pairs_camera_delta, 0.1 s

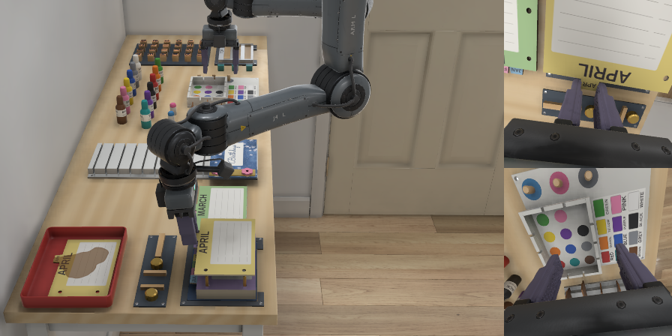R -90 -286 1908, -1 86 50, 100 1 0, 75. L -121 127 1292, 10 84 54, -1 54 -84, 21. Base. Camera 872, 1 -84 -54

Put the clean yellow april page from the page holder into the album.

L: position x=+1 y=+2 z=+1 grip=-21
